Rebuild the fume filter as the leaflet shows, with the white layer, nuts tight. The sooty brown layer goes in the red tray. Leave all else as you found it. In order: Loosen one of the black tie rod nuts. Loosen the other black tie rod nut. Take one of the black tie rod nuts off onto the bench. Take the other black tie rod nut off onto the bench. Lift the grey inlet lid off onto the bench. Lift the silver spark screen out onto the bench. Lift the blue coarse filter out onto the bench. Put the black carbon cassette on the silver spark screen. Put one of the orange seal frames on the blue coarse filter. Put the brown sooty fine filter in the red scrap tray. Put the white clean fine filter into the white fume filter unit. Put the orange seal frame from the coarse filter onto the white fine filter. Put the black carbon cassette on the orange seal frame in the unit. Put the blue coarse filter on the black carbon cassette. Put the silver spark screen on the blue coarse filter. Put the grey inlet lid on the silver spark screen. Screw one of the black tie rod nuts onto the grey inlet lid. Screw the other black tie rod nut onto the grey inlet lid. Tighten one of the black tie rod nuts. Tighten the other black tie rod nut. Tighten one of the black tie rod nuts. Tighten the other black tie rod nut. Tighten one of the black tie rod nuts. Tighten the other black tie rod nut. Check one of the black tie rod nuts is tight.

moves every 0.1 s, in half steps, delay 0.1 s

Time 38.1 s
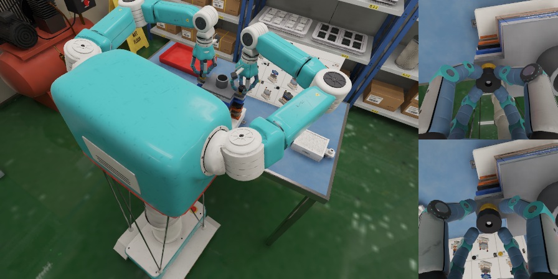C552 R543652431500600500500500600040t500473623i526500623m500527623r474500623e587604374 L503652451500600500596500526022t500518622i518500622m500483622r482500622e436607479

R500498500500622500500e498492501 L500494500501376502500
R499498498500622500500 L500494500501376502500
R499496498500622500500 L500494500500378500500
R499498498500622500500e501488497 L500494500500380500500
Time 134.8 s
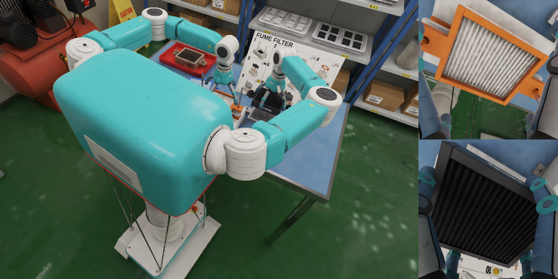C552 R579677445500600500429500571126t500426621i562500626m500572622r438500626e588617374 L523669441500600500571500570126t500585616i585500616m500415616r415500615e456613471

R499386498e500438500 L493386505
R493388497e496442501 L488396518
R479394495e492446503 L473432553500498500500
R461400496 L459468585500496500500
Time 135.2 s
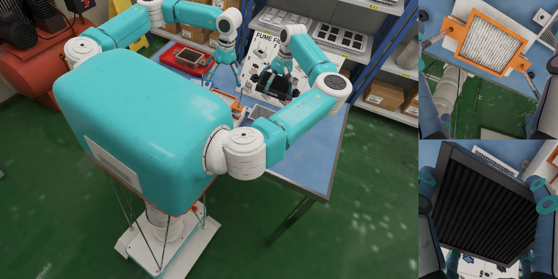C552 R579655445500600500429500570126t500426621i562500626m500572622r438500626e588605374 L522646443500600500571500570126t500585616i585500616m500415616r415500615e455601471

R436426496 L450494600500496500500
R418452494 L451500602500496500500
R408476491 L451502602500494500500
R406490490 L450506600500494500500
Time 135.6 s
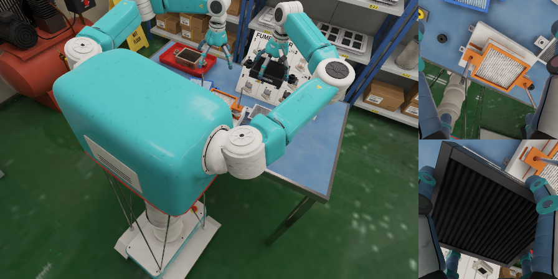C552 R566639445500600500429500570126t500426621i562500626m500572622r438500626e585596376 L513643463500600500569500572126t500585616i585500616m500415616r415500615e442600478

R402496492 L451516597502494499500
R402496492 L456534591502494499500
R404496491 L467560572500490500500
R406498490e464492529 L477586550500488500500
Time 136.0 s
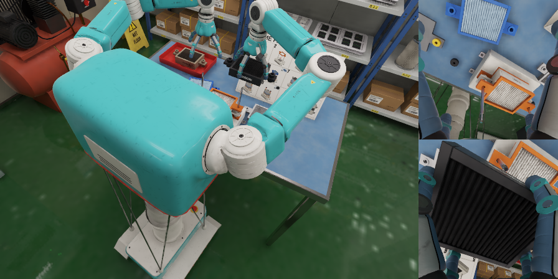C552 R546638443500600500429500570126t500426621i562500626m500572622r438500626e580596381 L503647485500600500566500575126t500585616i585500616m500415616r415500615e431603481

R408500491e463490528 L487602526503488501500
R418502491 L494608509503488501500
R444512493t500517505i476499502m501473506r523499502 L499602498500490500500
R469524494 L499588498500490500500
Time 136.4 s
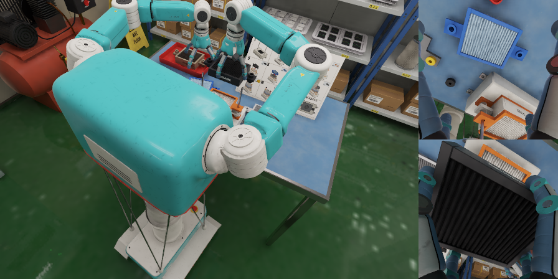C552 R527639442500600500429500570126t500426621i562500626m500572622r438500626e572594387 L500669492500600500559500581126t500585616i585500616m500415616r415500615e428613482

R487526499 L502564499
R494524499 L501538497502496499500
R498518497 L499514498
R498514497 L499502498
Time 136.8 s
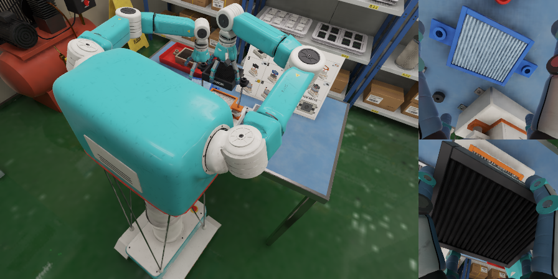C552 R523645442500600500429500570126t500426621i562500626m500572622r438500626e571597389 L500684492500600500555500584126t500585616i585500616m500415616r415500615e428621482

R499512498
R500510500
hold
R501498497
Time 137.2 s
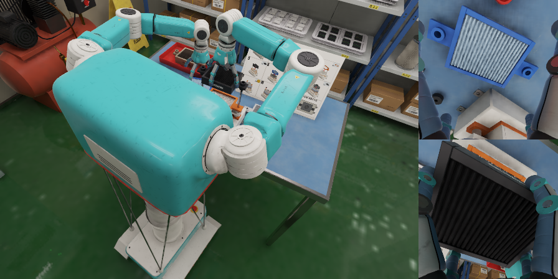C552 R523649442500600500429500570126t500426621i562500626m500572622r438500626e571599389 L500684492500600500555500584126t500585616i585500616m500415616r415500615e428621482

hold
Ri477499502m501473506r523499502
R499496498i477499502m501472506r523499502 L499498498
R499506498i477499502m501472506r523499502 L499506498
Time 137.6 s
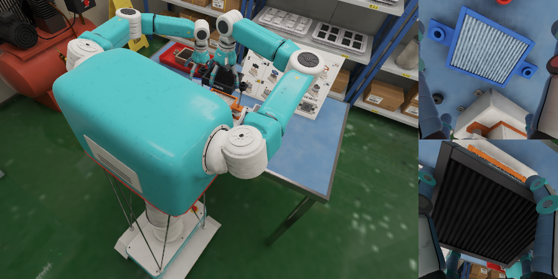C552 R523649442500600500429500570126t500426621i562500626m500572622r438500626e571600389 L500684492500600500555500584126t500585616i585500616m500415616r415500615e428621482

R499518498i477499502m501473506r523499502 L497518499
R499534498i477499502m501473506r523499502 L498536501
R499546498i477499502m501473506r523499502 L498550501
R499554498i477499502m501472506r523499502 L500554500
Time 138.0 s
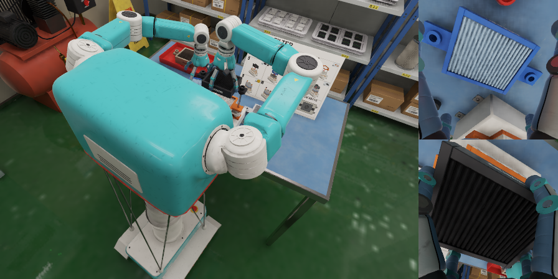C552 R523655442500600500429500570126t500426621i562500626m500572622r438500626e572602389 L500690492500600500555500584126t500585616i585500616m500415616r415500615e429623481

R499554498i477499502m501472506r523499502 L499548498500498500500
R497552499i477499502m501472506r523499502 L499542498
R499546498i477498502m501472506r523498502 L497536499
R499534498i477498502m501472506r523498502 L500528500
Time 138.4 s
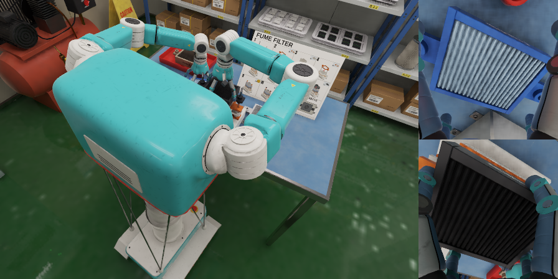C552 R523667442500600500429500570126t500426621i562500626m500572622r438500626e572609390 L500701492500600500554500584126t500585616i585500616m500415616r415500615e430629480

R499522498i477498502m501472506r523498502e498508501 L500520500t500496503i495500503m500504503r503500502
R499516498i477498502m501472506r523498502 L499510498500496500500t500488507i487500508m500511507r510500507
R499512498t500513504i482499502m501479505r517499502 L497502499500490500500t500488507m500512507r510500507
R499506498500498500500t500504501i494500501m500493502r506500501 L499496498t500489504i488500505m500512505r511500506
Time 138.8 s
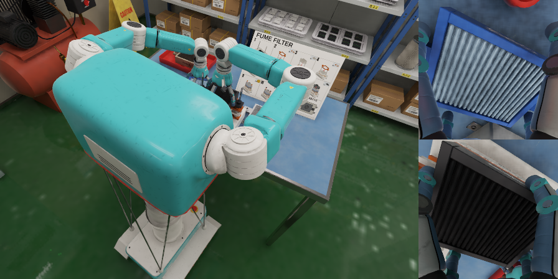C552 R523673442500600500429500570126t500425621i562500626m500572622r438500626e572613390 L500705492500600500552500585126t500578620i579500620m500421620r420500619e431632479

Rt500499500i501500500m500501500r499500500 Lt500493502i490500502m500512502r513500503
Rt500498500i502500500m500502500r498500500 Lt500495501i501500500m500511501r501500501
Rt500497500i503500501m500503500r497500501 Lt500497500i502500500r499500500
Rt500497499i504500500m500503499r496500500 Lt500496500m500505500r497500500
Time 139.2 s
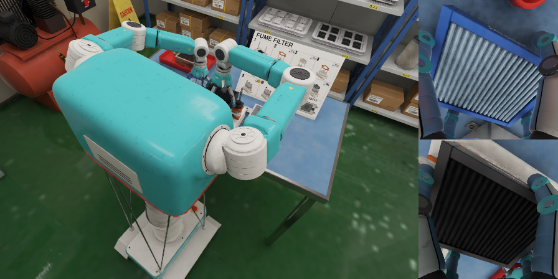C552 R523674442500600500428500570126t500422621i565500625m500576621r436500625e572613390 L500705492500600500550500586119t500568624i576500621m500435623r424500621e431632479

Rt500492494i514500493m500510493r485500493 Lt500494500i501500499m500499500r498500499
Rt500492493i516500491m500512491r484500491 Lt500498501i494500502m500504501r507500503
Rt500495496i514500492m500507495r486500492 Lt500496502i484500505m500514502r517500506
Rt500499500i509500495r491500495 Lt500489503i474500507m500527501r527500507
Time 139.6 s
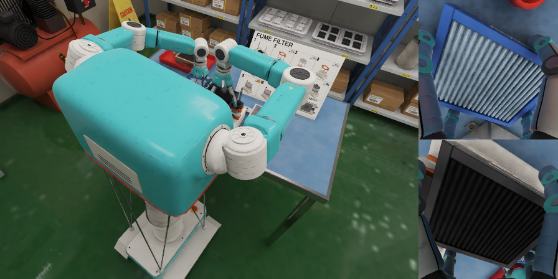C552 R523674442500600500428500570126t500414615i578500620m500585615r422500620e572613390 L500705492500600500550500586114t500564624i575500622m500437623r424500621e431632479

Rt500501501m500499501r495500497 Lt500484503i469500507m500530501r532500507
Lm500529500
Ri502500499 Li470500506m500529500r530500506
Ri501500499
hold
L499492498
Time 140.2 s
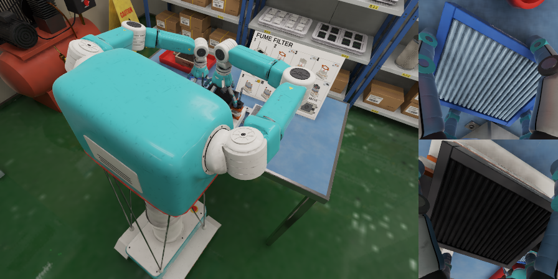C552 R523674442500600500428500570126t500415615i584500616m500585616r416500616e572613390 L500705492500600500550500586110t500562625i573500622m500439624r427500622e431632479

L499484498
L499476498
L499472498
L499462498
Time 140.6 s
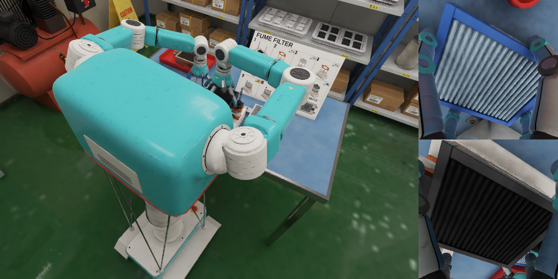C552 R523674442500600500428500570126t500415615i584500616m500585616r416500616e572613390 L500702492500600500550500586110t500562625i573500622m500439624r427500622e430631479

L499456498
L501462497
L499474498
L499484498
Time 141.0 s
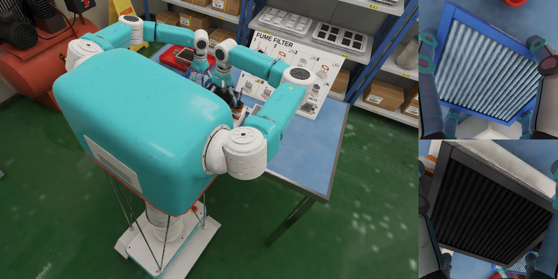C552 R523674442500600500428500570126t500415615i584500616m500585616r416500616e572613390 L500695492500600500550500586110t500562625i573500622m500439624r427500622e429627480

hold
hold
hold
R499484498 L500484500
R499468498 L499468498500502500500
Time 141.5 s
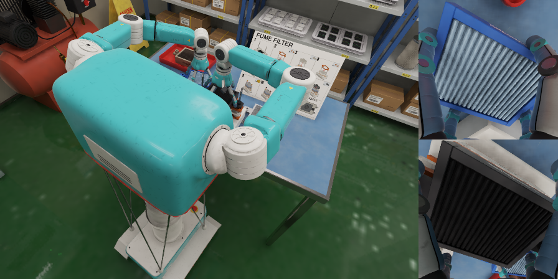C552 R523674442500600500428500570126t500415615i584500616m500585616r416500616e572613390 L500694492500600500550500586110t500562625i573500622m500439624r427500622e429626481

R499442498 L499440498500504500500
R499420498 L499418496500508500500m501530500
R499400498 L498398497500508500500
R503394498 L498390497500510500500
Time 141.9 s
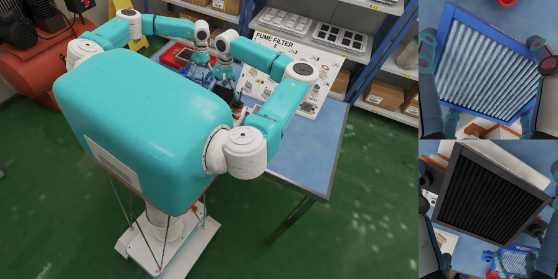C552 R523663442500600500428500570126t500415615i584500616m500585616r416500616e572607390 L500683492500600500553500585110t500562625i573500622m500439624r427500622e428620482

R526404499500502500500 L499386498500510500500
R554426501e521460478 L501388494500510500500
R584460505e534478469 L505388487500510500500
R602488507e543498463 L511394473500510500500
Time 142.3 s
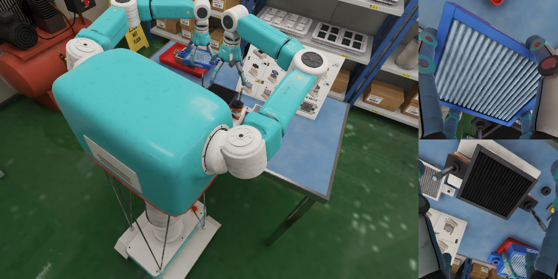C552 R529643442500600500429500570126t500415615i584500616m500585616r416500616e574597387 L500660492500600500559500581110t500562625i573500622m500439624r427500622e428609482

R609502507500502500500e543508463 L520414452500510500500
R609502507 L530438431500510500500
R609504507 L535466417500508500500t500486501m501530500
R608508505 L539484412498506501500m501530500
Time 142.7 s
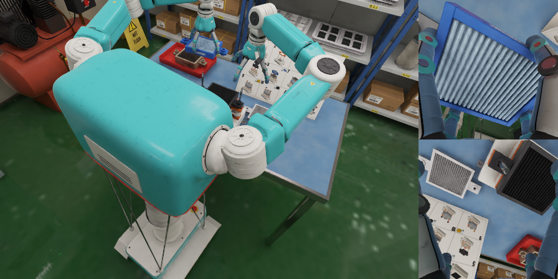C552 R551643444500600500429500571126t500415615i584500616m500585616r416500616e582598379 L504642483500600501565499576110t500562625i573500622m500439624r427500622e432600481

R602524507502502499500 L539496409498506501500m501530500
R591544505 L539498409500506500500m501530500
R567572505499504498500 L539500409500504500500m502530500
R538592503499504498500e507546495 L541498411500504500500m502530500
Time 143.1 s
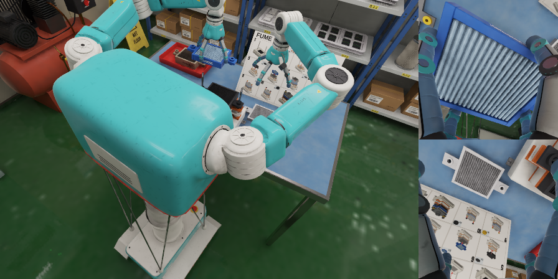C552 R574649445500600500430500571126t500415615i584500616m500585616r415500616e587602375 L513640464500600500568500573110t500562625i573500622m500439624r427500622e442598477

R516604501e503548498 L538498415500506500500m502530500
R504604499502502499500 L533502421m502530500
R499596498502504499500 L523512442500504500500m502531500
R499586498 L513524466m502531500
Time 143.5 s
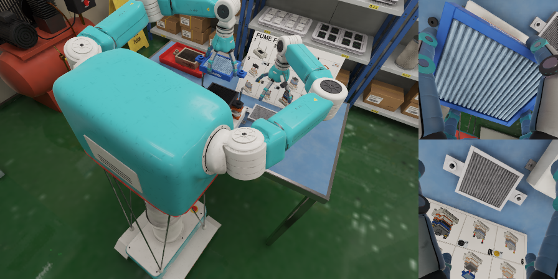C552 R579670446500600500431500573126t500415615i584500616m500585616r415500616e588612374 L521641446500600500570500571110t500562625i573500622m500439624r427500622e453597472

R499560498 L507528485m502531500
R497536499 L501526494m502531500
R497514499 L498522497m502531500
L497516499m502531500
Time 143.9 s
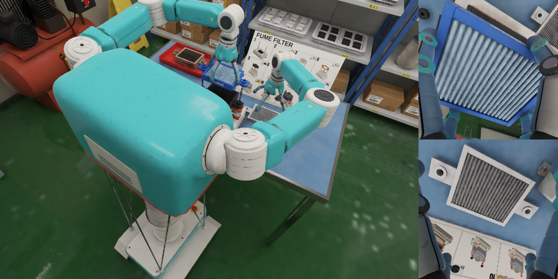C552 R579685446500600500432500574126t500415615i584500616m500585616r415500616e587620375 L523647441500600500571500570110t500562625i573500622m500439624r427500622e456601470

L499514498m502531500
L499512498m502531500
Lm502531500
Lm502531500
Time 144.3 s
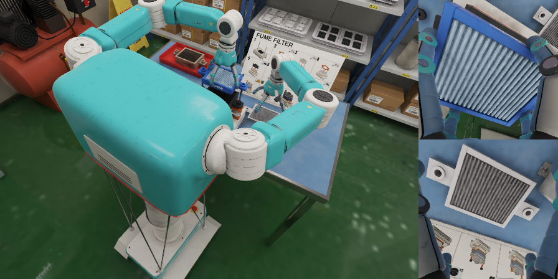C552 R579685446500600500432500574126t500415615i584500616m500585616r415500616e587621375 L523651441500600500571500570110t500562625i573500622m500439624r427500622e456603471

Lm502531500
Lt501487502m502531500
R499500498 L500498500m502531500
R501510497 L500506500m502531500
R501526497500502500500 L499518498m502531500
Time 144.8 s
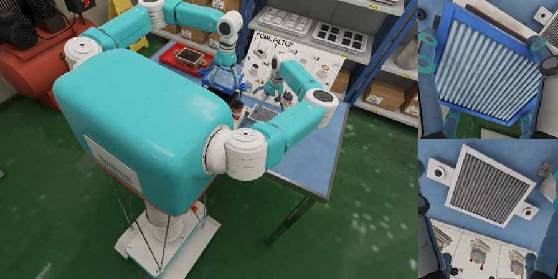C552 R579685446500600500432500574126t500415615i584500616m500585616r415500616e587621375 L523651441500600500571500570110t500562625i573500622m500439624r427500622e456603471

R499548498 L499534498m502531500
R499564498 L500546500t501487502m503531500
R498560497 L500548500t501487502m503531500
R501548497 L500542500t501487502i470501506m503531500r529501506
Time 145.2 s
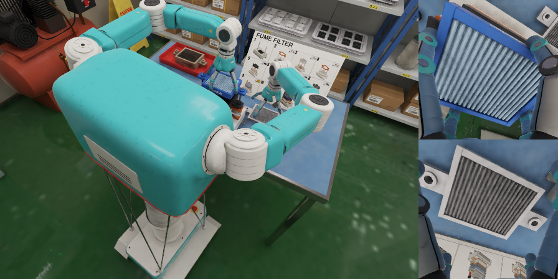C552 R579695445500600500433500574126t500415615i584500616m500585616r415500616e585626375 L523658441500600500571500570110t500562625i573500622m500439624r427500622e456607471

R499536498e492514503 L497532499t501487502i470501506m503531500r529501506
R499528498t500505503i497500502m500495503r504500503 L498520501t501487502i470501506m503531500r529501506
R498514501500494500500t500513508i489500507m500487508r512500508 L500514500t501487502i470501506m503531500r529501506
R499504498500490500500t500512507r512500507 L500512500t501490501i478500505m502524501r522500505
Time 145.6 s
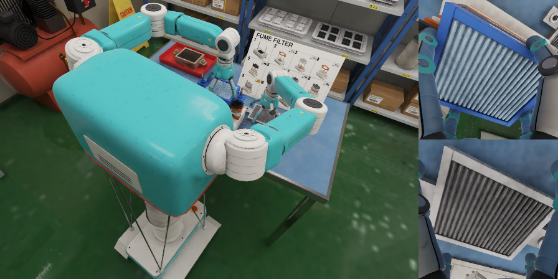C552 R579704445500600500433500574126t500416616i584500616m500584616r416500616e584630376 L522665441500600500571500570110t500562625i573500622m500439624r427500622e456611471

R500498500t500510505i489500506m500488505r514500505 L500508500500498500500t500497501i493500503m501508502r507500503
Rt500503501i489500503m500487502r515500502 Lt500501500i501500500m500499500r499500500
Rt500495497i489500501m500499500r512500500 Lt500502500i502500499m500498500r498500499
Rt500497499i492500501m500496502r501500500 L500498500500500500500t500503500i503500499m500497500r498500499
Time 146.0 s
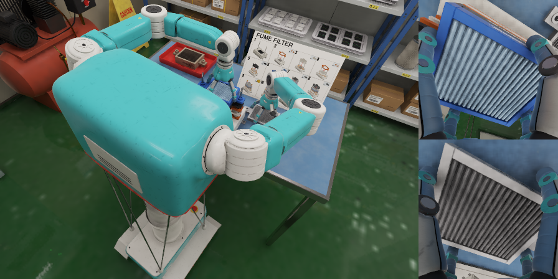C552 R579705445500600500430500571126t500426622i571500623m500574622r432500624e583631376 L523667441500600500571500570112t500563625i574500622m500437624r425500622e456612471

Rt500507502i492500503m500488504r505500502 Lt500504500i503500498m500497500r497500498
Rt500515505i482500505m500474506r518500504 Lt500514495i511500493m500483495r489500493
Rt500519506i474500504m500467505r528500503 Lt500517491i512500491m500481492r485500489
Rt500518505i474500503r525500502 Lt500514492i508500495r486500490
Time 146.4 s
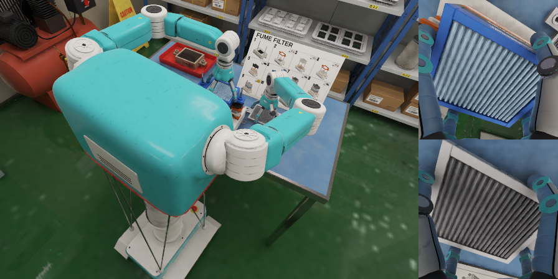C552 R579705445500600500430500571126t500424621i563500625m500571623r438500625e583631376 L523668441500600500571500570125t500570624i579500620m500431623r421500619e456612471

Lt500508495i501500499r497500497
Rt500518505 Lr504500503
hold
hold
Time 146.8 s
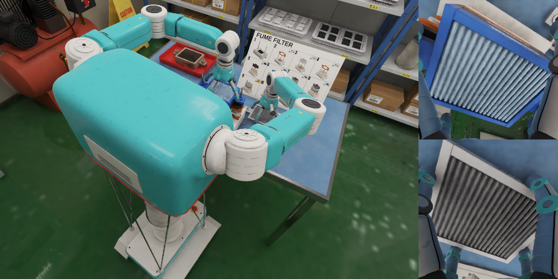C552 R579705445500600500430500571126t500425621i562500626m500570623r439500625e583631376 L523668441500600500571500570126t500584616i585500615m500416616r412500613e456612471

hold
hold
R499492498
R499484498
R499476498
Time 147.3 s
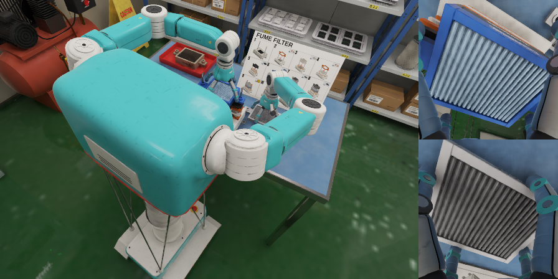C552 R579704445500600500430500571126t500425621i562500626m500570623r439500625e583631376 L523668441500600500571500570126t500585616i585500615m500416616r415500615e456612471

R499470498i476500502m501468504
R499462498
R499456498t500519505m501468504
R499462498500498500500m501468504
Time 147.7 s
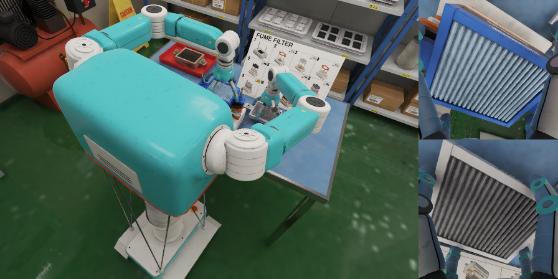C552 R579698445500600500430500571126t500425621i562500626m500570623r439500625e585628376 L523668441500600500571500570126t500585616i585500615m500416616r415500615e456612471

R497472499m501468504
R499484498m502468504
Rm502468504
Rm502468504
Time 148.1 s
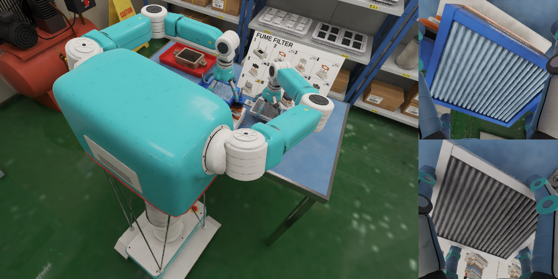C552 R579694445500600500429500571126t500425621i562500626m500570623r439500625e586625375 L523668441500600500571500570126t500585616i585500615m500416616r415500615e456612471

Rm502468504
R497496499t501519505i477500502m502468504 L497496499
R497484499t501519505m502468504 L499486498
R499468498t501519505m502468504 L499470498
R501440497t501519505m502468504 L498444497
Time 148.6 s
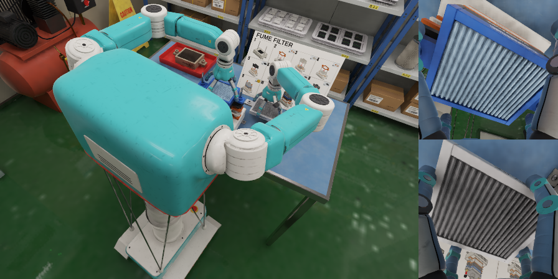C552 R579692445500600500429500571126t500425621i562500626m500570623r439500625e586625375 L523666441500600500571500570126t500585616i585500615m500416616r415500615e456612471

R499416498t501519505m502468504 L496422498t500495503i497500502m500503502r504500502
R499398498t501519505m502468504e509444499 L493404500t500487507i489500507m500511507r512500507
R497388499t501519505m503468504e507438495 L480402506r511500507
R499384498t501519505m503468504e503442498 L450430523t500490505i490500506m500511506r510500506
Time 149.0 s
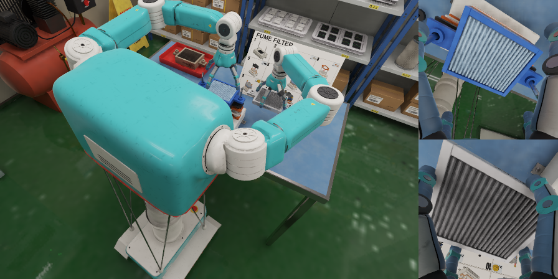C552 R579674445500600500429500571126t500425621i562500626m500570623r439500625e588616374 L522649442500600500571500570126t500577621i580500619m500421619r421500619e456603471

R496386498t501519505i477499502m503468504e500444500 L420468536t500494502i489500503m500512503r510500503
R487388499t501519505i477499502m503468504e493444505 L404490547t500495500i489500501m500511501r511500501
R472392498t501519505i477499502m503468504e488446508 L400498550t500496499i487500500m500512500r513500500
R447416493t501519505i477499502m503468504e487458509 L401502547t500495500i488500500m500511500r511500500
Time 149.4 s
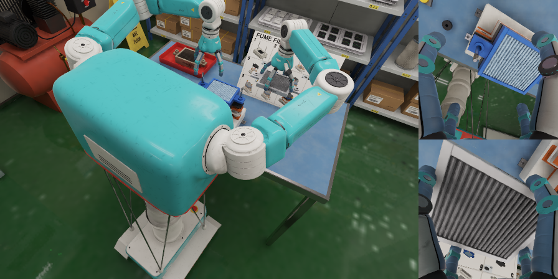C552 R577651445500600500429500571126t500425621i562500626m500570623r439500625e588604374 L505643451500600500571500571119t500568623i566500623m500435623r434500623e441599478

R425438494t501519505i478499502m503468504e484466511 L402502548t500491500i488500500m500511500r511500500
R408466493t501519505i478499502m503468504 L402504548t500491500i488500500m500512500r512500500
R402486492t501519505i478499502m503468504 L402508548t500491500i488500500m500511500r511500500
R401494491t501519505i478499502m503468504 L405518546t500492500i488500500m500511500r512500500
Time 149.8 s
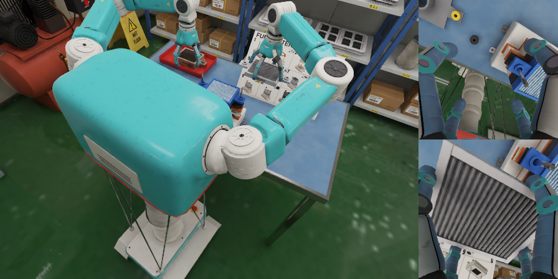C552 R561640444500600500429500571126t500425621i562500626m500570623r439500625e585596376 L484644462500600500571500571096t500558623i551500623m500449623r448500623e418600483

R401498491t501519505i478499502m504467504 L409532544t500492500i495500500m500505500r505500500
R399498492t501520505i478499502m504467504 L416550541t500492500i495500500m500505500r505500500
R401498493t501520505i478499502m504467504 L424564538t500491500i497500500m500504500r504500500
R405498493t501520505i478499502m504467504 L433576534t500499500i499500500m500501500r501500500
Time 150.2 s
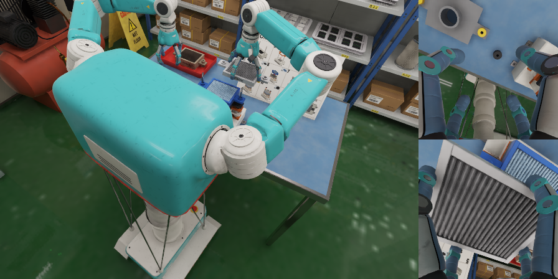C552 R540640443501600500429500571126t500425621i562500626m500570623r439500625e579596382 L466653471500600500571500570078t500548623i543500623m500456623r456500623e396603481

R413502490498498501500t501520505i478499502m504467504 L438582531t500497500i490500499m500510499r510500499
R437512493t501520505i478499502m504467504 L443584527t500497500i499500500m500502500r502500500
R461522496t501520505i478499502m504467504e483508514 L444586529t500494499i494500499m500507499r507500499
R483528497501500502500t501520505i478499502m504467504r524499501e495508506 L448580526503498501500t500487498i486500497m500514497r514500497
